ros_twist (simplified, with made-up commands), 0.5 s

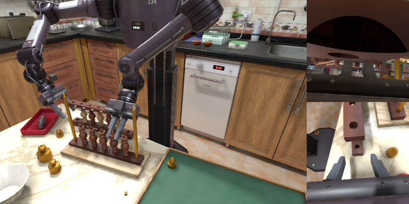R 403 -274 58, -1 63 -77, 100 1 0, 55. L 523 38 102, 79 -1 -61, -1 100 -2, 18. Base. Camera 948 348 512, -82 -32 -48, -36 93 -1

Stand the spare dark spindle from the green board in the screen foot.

right_twist: {linear: {x: 0.001, y: 0.000, z: -0.001}, angular: {x: 0.00, y: 0.00, z: 0.00}}
right_gripper: {position: 0.055}
left_twist: {linear: {x: 0.002, y: 0.000, z: 0.013}, angular: {x: 0.00, y: -0.01, z: 0.00}}
left_gripper: {position: 0.037}
cmd_vel: {linear: {x: 0.000, y: 0.000}, angular: {z: 0.000}}
